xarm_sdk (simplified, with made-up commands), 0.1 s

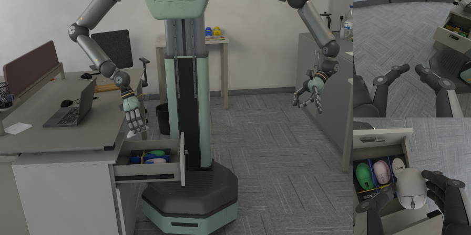R 310 -166 251, 26 35 -90, 96 2 29, 55, tips 0 -38 145, 23 26 146, 0 34 146, -23 36 147. L 210 537 326, 53 -63 -57, -77 -64 0, 10, tips 0 15 145, 23 -102 129, 0 -12 147, -23 -101 131. Base. Camera 1793 284 912, -91 -17 -38, -16 99 -6
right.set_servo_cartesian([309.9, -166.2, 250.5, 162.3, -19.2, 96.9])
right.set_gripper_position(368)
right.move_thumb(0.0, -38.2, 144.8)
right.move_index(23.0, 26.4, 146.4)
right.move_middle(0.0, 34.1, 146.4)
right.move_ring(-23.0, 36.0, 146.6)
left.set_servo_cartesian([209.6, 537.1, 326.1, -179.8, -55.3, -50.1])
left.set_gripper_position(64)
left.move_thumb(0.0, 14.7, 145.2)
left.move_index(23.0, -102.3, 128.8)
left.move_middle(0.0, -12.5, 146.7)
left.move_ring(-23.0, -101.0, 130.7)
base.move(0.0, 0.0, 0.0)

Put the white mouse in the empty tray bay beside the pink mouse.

right.set_servo_cartesian([302.1, -134.6, 218.2, 160.2, -21.4, 100.7])
right.set_gripper_position(268)
right.move_thumb(0.0, -26.7, 143.0)
right.move_index(23.0, 20.1, 144.9)
right.move_middle(0.0, 28.4, 145.5)
right.move_ring(-23.0, 29.5, 145.8)
left.set_servo_cartesian([209.3, 537.2, 326.1, -179.7, -55.4, -50.2])
left.set_gripper_position(67)
left.move_thumb(0.0, 15.2, 145.3)
left.move_index(23.0, -102.4, 128.7)
left.move_middle(0.0, -12.8, 146.9)
left.move_ring(-23.0, -103.5, 129.0)
